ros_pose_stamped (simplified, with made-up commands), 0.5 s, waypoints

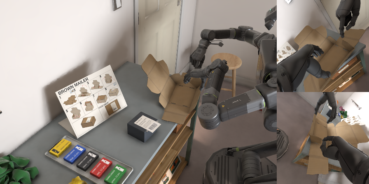R 414 -236 875, 1 1 -100, 41 91 2, 0, tips 33 78 95, 29 110 121, 5 40 64, -10 38 59, -22 38 54. L 415 -26 896, 14 -7 -99, -87 46 -16, 73, tips 15 -3 124, 21 -91 125, 4 -90 125, -13 -91 122, -28 -91 109. Base. Camera 388 1369 1831, 20 -78 -59, -97 -25 0
right_pose: {position: {x: 0.4139, y: -0.2357, z: 0.8754}, orientation: {x: 0.209, y: 0.978, z: 0.008, w: 0.003}}
right_gripper: {position: 0.0000}
right_thumb: {thumb_x: 0.0330, thumb_y: 0.0780, thumb_z: 0.0949}
right_index: {index_x: 0.0289, index_y: 0.1098, index_z: 0.1213}
right_middle: {middle_x: 0.0053, middle_y: 0.0401, middle_z: 0.0638}
right_ring: {ring_x: -0.0097, ring_y: 0.0377, ring_z: 0.0587}
right_little: {little_x: -0.0218, little_y: 0.0377, little_z: 0.0544}
left_pose: {position: {x: 0.4150, y: -0.0259, z: 0.8958}, orientation: {x: -0.517, y: 0.852, z: -0.069, w: 0.042}}
left_gripper: {position: 0.0730}
left_thumb: {thumb_x: 0.0149, thumb_y: -0.0027, thumb_z: 0.1244}
left_index: {index_x: 0.0211, index_y: -0.0911, index_z: 0.1253}
left_middle: {middle_x: 0.0041, middle_y: -0.0903, middle_z: 0.1254}
left_ring: {ring_x: -0.0127, ring_y: -0.0913, ring_z: 0.1218}
left_little: {little_x: -0.0276, little_y: -0.0912, little_z: 0.1085}
base: {forward: 0.0000, left: 0.0000, turn_left: 0.000}

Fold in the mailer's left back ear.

right_pose: {position: {x: 0.4399, y: -0.1730, z: 0.9018}, orientation: {x: 0.164, y: 0.986, z: 0.001, w: 0.001}}
right_index: {index_x: 0.0285, index_y: 0.1104, index_z: 0.1216}
right_middle: {middle_x: 0.0053, middle_y: 0.0401, middle_z: 0.0637}
right_little: {little_x: -0.0213, little_y: 0.0380, little_z: 0.0545}
left_pose: {position: {x: 0.5002, y: 0.0988, z: 0.9016}, orientation: {x: -0.243, y: 0.967, z: -0.071, w: 0.017}}
left_gripper: {position: 0.0728}
left_thumb: {thumb_x: 0.0149, thumb_y: -0.0021, thumb_z: 0.1244}
left_index: {index_x: 0.0211, index_y: -0.0906, index_z: 0.1253}
left_middle: {middle_x: 0.0042, middle_y: -0.0906, middle_z: 0.1254}
left_ring: {ring_x: -0.0127, ring_y: -0.0914, ring_z: 0.1218}
left_little: {little_x: -0.0276, little_y: -0.0921, little_z: 0.1088}
base: {forward: 0.0001, left: 0.0001, turn_left: 0.000}
